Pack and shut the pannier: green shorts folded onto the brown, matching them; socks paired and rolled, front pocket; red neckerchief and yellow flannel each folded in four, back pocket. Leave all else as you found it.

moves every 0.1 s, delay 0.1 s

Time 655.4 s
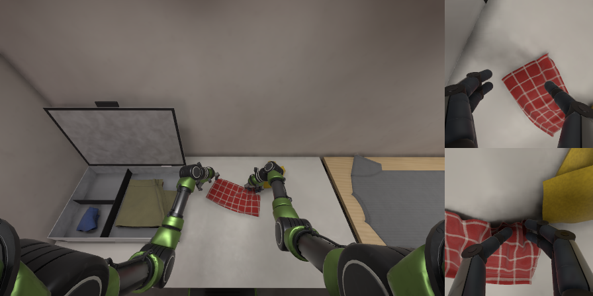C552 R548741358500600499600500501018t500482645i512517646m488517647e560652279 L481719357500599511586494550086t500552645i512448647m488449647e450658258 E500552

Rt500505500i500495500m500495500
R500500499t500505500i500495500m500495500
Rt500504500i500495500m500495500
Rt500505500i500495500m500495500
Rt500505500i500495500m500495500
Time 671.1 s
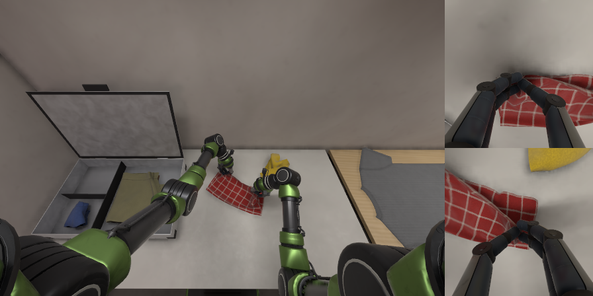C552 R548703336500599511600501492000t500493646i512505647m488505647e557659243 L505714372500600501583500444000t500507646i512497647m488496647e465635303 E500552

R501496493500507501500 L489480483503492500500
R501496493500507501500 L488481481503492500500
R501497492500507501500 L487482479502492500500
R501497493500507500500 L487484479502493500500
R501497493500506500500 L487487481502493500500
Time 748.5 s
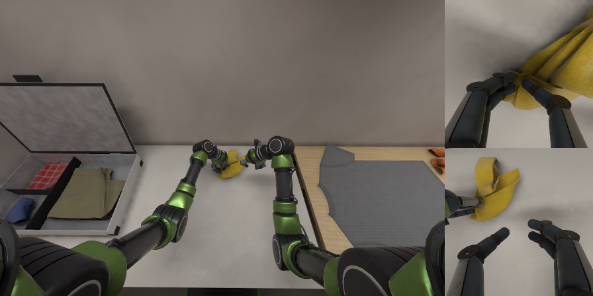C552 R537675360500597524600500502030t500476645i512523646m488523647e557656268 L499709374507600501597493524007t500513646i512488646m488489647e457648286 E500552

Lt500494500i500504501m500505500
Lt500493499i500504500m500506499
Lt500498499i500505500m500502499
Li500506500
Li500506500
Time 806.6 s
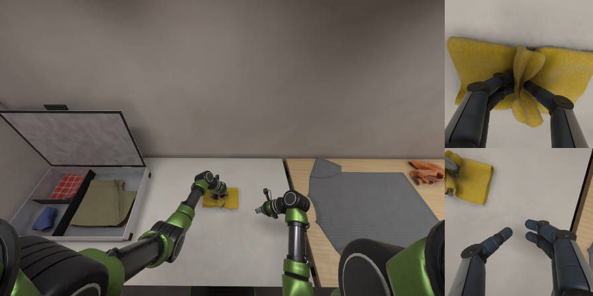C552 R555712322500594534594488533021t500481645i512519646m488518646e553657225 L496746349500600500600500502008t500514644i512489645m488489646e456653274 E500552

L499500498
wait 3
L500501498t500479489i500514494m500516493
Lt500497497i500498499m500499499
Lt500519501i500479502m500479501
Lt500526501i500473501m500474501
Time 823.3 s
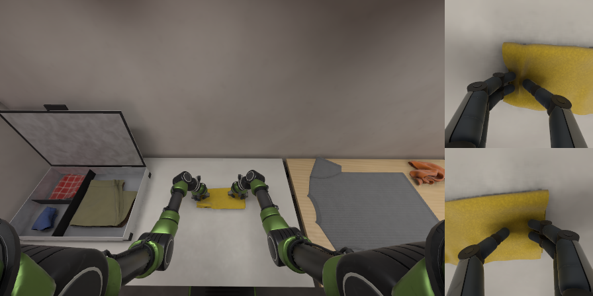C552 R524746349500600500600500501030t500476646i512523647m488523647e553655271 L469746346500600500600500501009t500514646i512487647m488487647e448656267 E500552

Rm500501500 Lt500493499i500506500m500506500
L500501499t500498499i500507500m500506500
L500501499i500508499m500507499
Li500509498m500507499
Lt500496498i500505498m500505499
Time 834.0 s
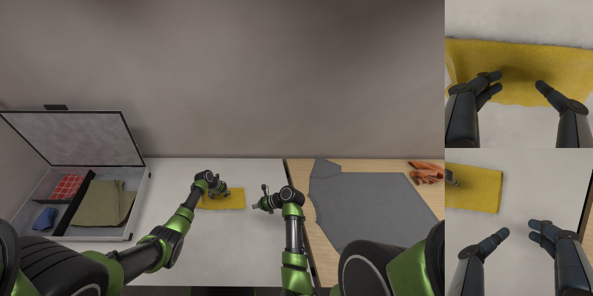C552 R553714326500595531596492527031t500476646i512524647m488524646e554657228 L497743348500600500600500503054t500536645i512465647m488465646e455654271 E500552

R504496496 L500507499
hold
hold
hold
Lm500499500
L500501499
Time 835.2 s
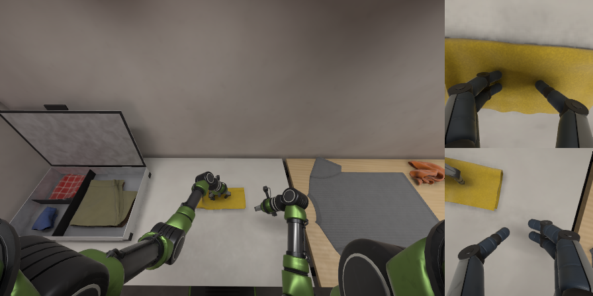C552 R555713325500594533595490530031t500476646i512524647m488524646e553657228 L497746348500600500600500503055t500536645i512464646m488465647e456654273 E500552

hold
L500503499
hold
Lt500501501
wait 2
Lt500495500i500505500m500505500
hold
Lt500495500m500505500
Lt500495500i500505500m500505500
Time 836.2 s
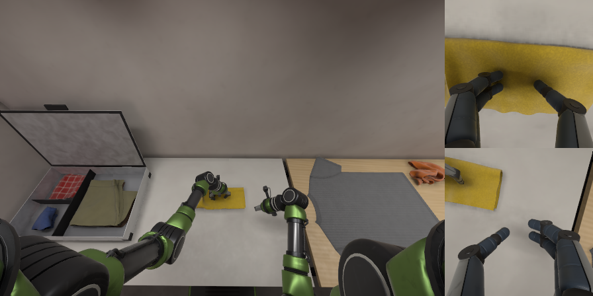C552 R555713325500594533595490530031t500476646i512524647m488524646e553657228 L497746348500600500600500503049t500533646i512467646m488467647e456653273 E500552

Lt500495500m500505500
Lt500495500i500505500m500505500
L499503498t500494500i500505500m500505500
Lt500494500m500505500
Lt500494500i500504500m500505500
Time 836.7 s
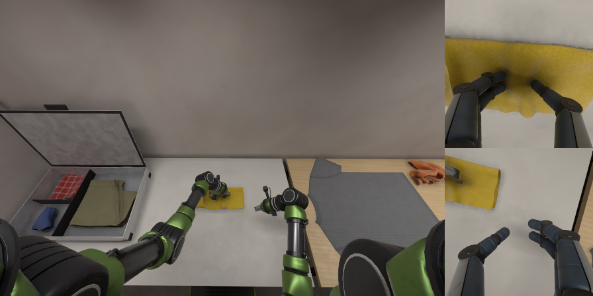C552 R555713325500594533595490530031t500476646i512524647m488524646e553657228 L497746348500600500600500502037t500526646i512472646m488473646e456653273 E500552

Lt500494500i500504500m500505500
Lt500494500i500504500m500505500
Lt500494500i500504500m500505500
Lt500495500i500504500m500505500
Lt500495500i500504500
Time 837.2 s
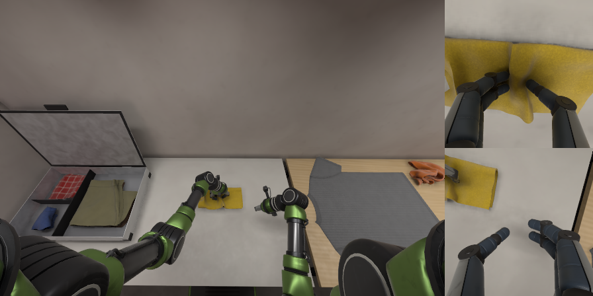C552 R555713325500594533595490530031t500476646i512524647m488524646e553657228 L497746348500600500600500502025t500520646i512476646m488478646e456653273 E500552

L499504498t500494500i500504501m500505501
Li500504500m500505500
Li500505500m500505500
L499503498t500500499i500505500m500506500
Li500505500
Li500505500m500506500
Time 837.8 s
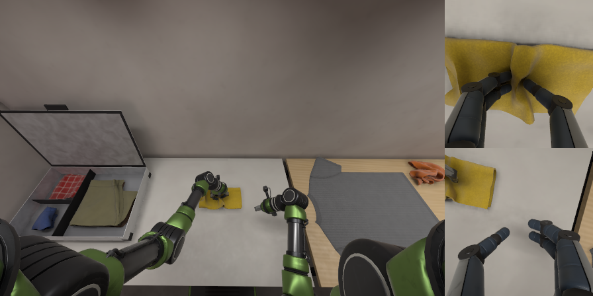C552 R555713325500594533595490530031t500476646i512524647m488524646e553657228 L497746348500600500600500502018t500516646i512481647m488481647e456653273 E500552

Li500505500m500506499
Lt500501500i500505500m500506499
Li500505500m500506500
Li500505500
L500504498i500505500m500505500
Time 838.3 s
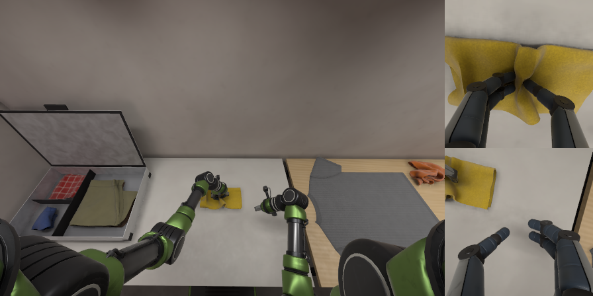C552 R555713325500594533595490530031t500476646i512524647m488524646e554657227 L497746348500600500600500503012t500517645i512487647m488488647e456654273 E500552

Li500505500m500506500
L500503498i500506500m500506500
Li500506500m500501500
Lt500500501i500506499
Lt500499500i500502499m500502499
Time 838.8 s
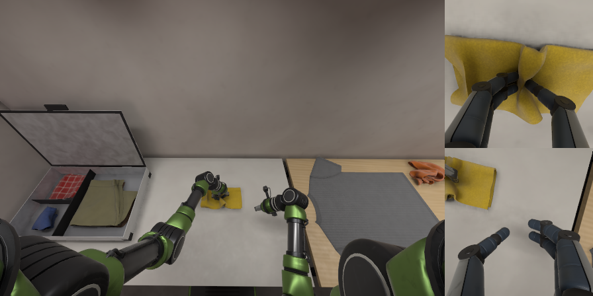C552 R555713325500594533595490530031t500476646i512524647m488524646e554657228 L497746348500600500600500503009t500519646i512493647m488492647e456654273 E500552

Lt500489496i500509496m500510496
Lt500479490i500517492m500518492
Lt500472485i500522488m500523488
hold
Lt500475487
hold
L500503498
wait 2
L500504498
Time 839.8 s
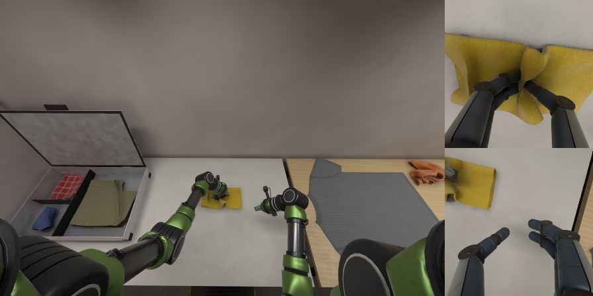C552 R555713325500594533595490530031t500476646i512524647m488524646e554657228 L497746348500600500600500503003t500516644i512496645m488495646e456653273 E500552

hold
L500503498
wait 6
L500497499
L500494498
L500488498
L500482498
L500476499
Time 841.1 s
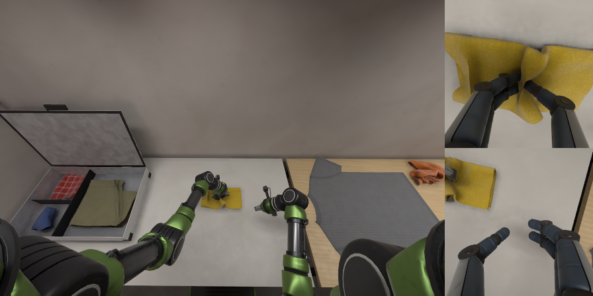C552 R555713325500595533595490530031t500476646i512524647m488524646e553657227 L497744347500600500600500503003t500516644i512496645m488495646e455654271 E500552

L500473499
L500471500
L500471499
L500471499
L500471499
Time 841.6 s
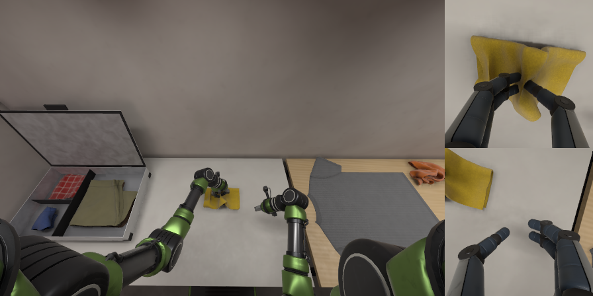C552 R555713325500594533595490530031t500476646i512524647m488524646e553657227 L497733348500600500600500503003t500516644i512496645m488495646e454655267 E500552

L500471499
L499472499
L499471499
L500471500
L500471499
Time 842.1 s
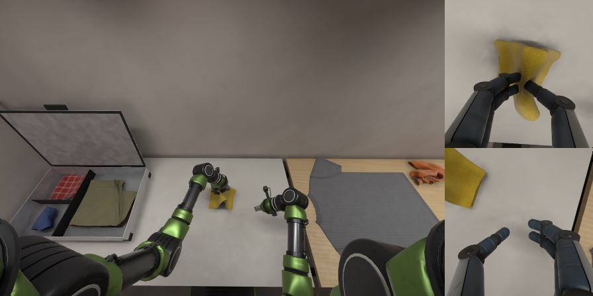C552 R555713325500594533595490530031t500476646i512524647m488524646e553657227 L497721348500600500600500503003t500516644i512496645m488495646e453656265 E500552

L500472499
L500474499
L500476499
L500481499
L500485500
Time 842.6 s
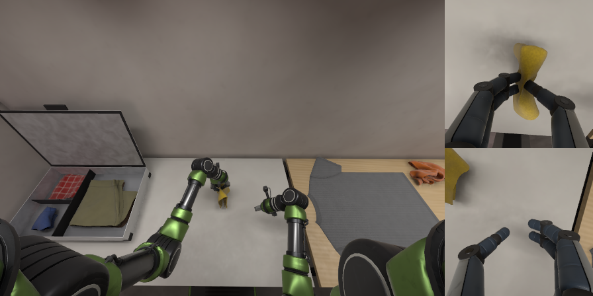C552 R555713325500594533595490530031t500476646i512524647m488524646e553657227 L497711348500600500600500503003t500516644i512496645m488495646e453656265 E500552

hold
hold
L499498499
hold
hold
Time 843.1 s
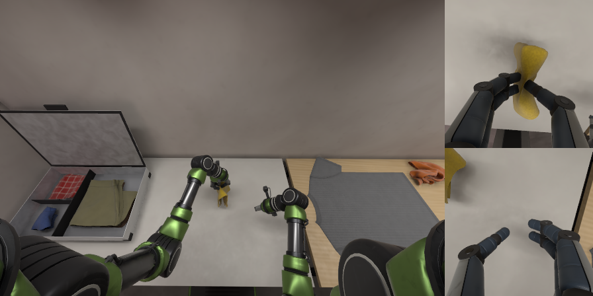C552 R555713325500594533595490530031t500476646i512524647m488524646e553657227 L497708348500600500600500503003t500516644i512496645m488495646e453656265 E500552

hold
hold
hold
hold
hold
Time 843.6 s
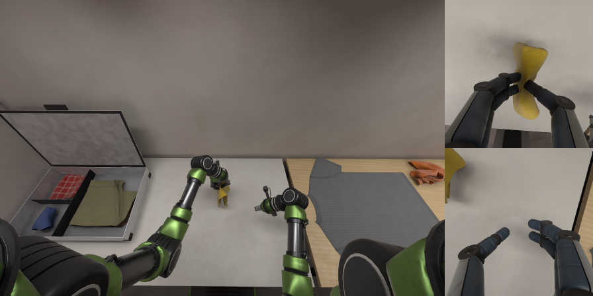C552 R555713325500594533595490530031t500476646i512524647m488524646e553657227 L497708348500600500600500503003t500516644i512496645m488495646e453656265 E500552

R499497500500501500500 L497495501
R497494502500502501500 L492491504
R496490504500503501500 L487485508
R495487506500505502500 L482481510501500500500
R494485507501506502500 L479477513
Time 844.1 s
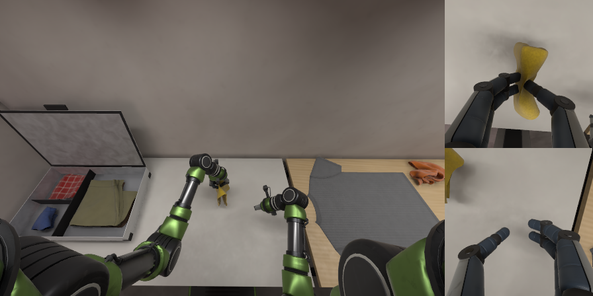C552 R554711326500595533596491528031t500476646i512524647m488524646e554657228 L494705349500600500600500503003t500516644i512496645m488495646e453656266 E500552

R493484508501506502500 L476475513
R493483509501506502500 L475473514501500500500
R493482509501506502500 L475473514
R493482509501507502500 L475472515
R493482508501507502500 L475473515501500501500
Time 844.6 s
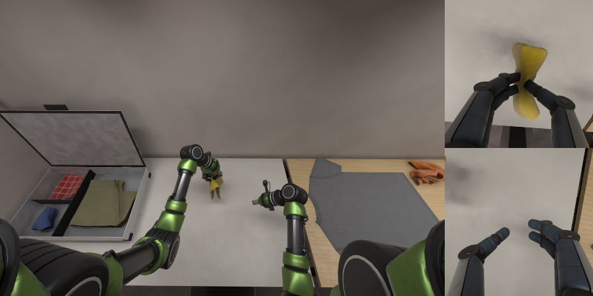C552 R551705329500594533598493520031t500476646i512524647m488524646e555658229 L485695355500600502600500503003t500516644i512496645m488495646e451654271 E500552

R494484508500506502500 L477475514
R494486507500505502500 L480477512
R496489505501504502500 L484482508501500500500
R497491503 L488486506
R498494501501502501500 L493492503
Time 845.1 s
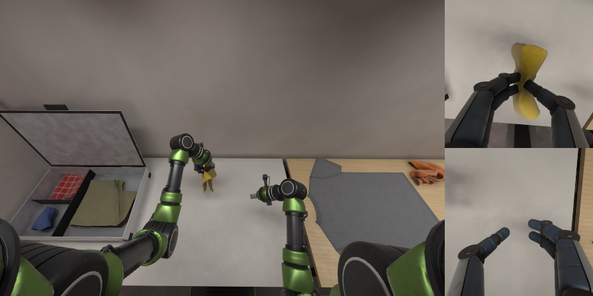C552 R549699332500594534599496512031t500476646i512524647m488524646e555658231 L477686360500600503600500503003t500516644i512496645m488495646e450653275 E500552

hold
hold
hold
hold
B500502500
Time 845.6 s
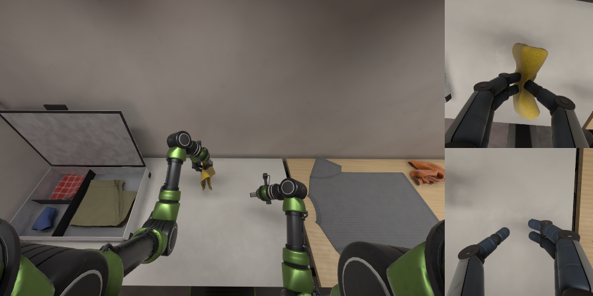C552 R549698333500594534599496510031t500476646i512524647m488524646e555658231 L475684361500600503600500503003t500516644i512496645m488495646e450653276 E500552

R500500499 B500507500
B500513500
B500520500
B500526500
B500532500
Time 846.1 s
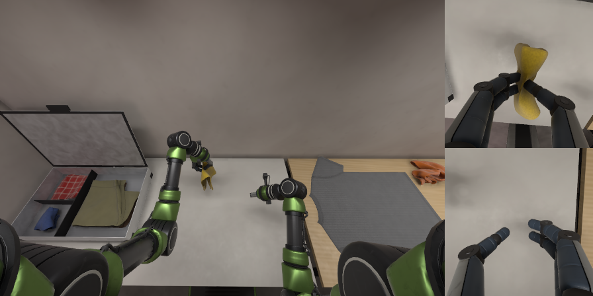C552 R548698333499594534599497510031t500476646i512524647m488524646e554658231 L474684361499600503600500503003t500516644i512496645m488495646e448653276 E500552

B501537500
B501542500
L499499499 B500547500
B500552500
B500556500
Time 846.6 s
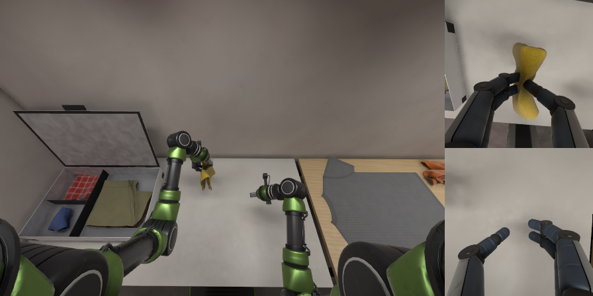C552 R548698333500594534599497510031t500476646i512524647m488524646e552658230 L475684361500600503600500503003t500516644i512496645m488495646e446653276 E500552

B501560500
B500563500
B501567500
B500569500
B501571500
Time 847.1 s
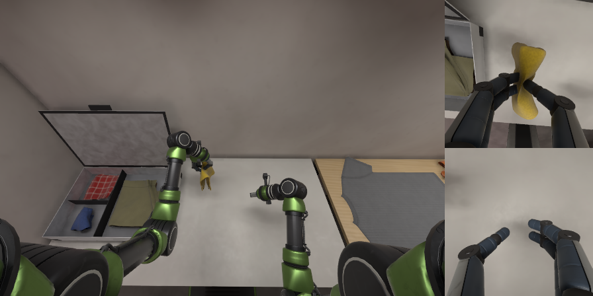C552 R549698333500594534599496510031t500476646i512524647m488524646e555658231 L475684361500600503600500503003t500516644i512496645m488495646e449653276 E500552

B500572500
B501574500
B501574500
B501574500
B500574501
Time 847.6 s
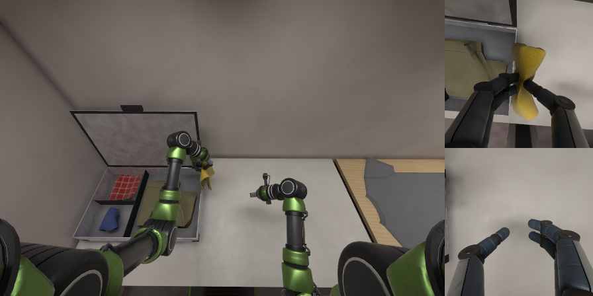C552 R549698333500594534599496510031t500476646i512524647m488524646e552658231 L475684361500600503600500503003t500516644i512496645m488495646e446653277 E500552

B500573501
R500499499 B501571500
B501568500
B500566500
B500563500
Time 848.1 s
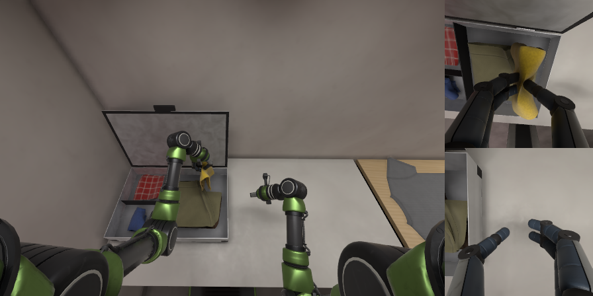C552 R549698333500594534599496510031t500476646i512524647m488524646e556658231 L475684361500600503600500503003t500516644i512496645m488495646e450653277 E500552

B501559500
B501555500
B500551500
B500547500
B500541500
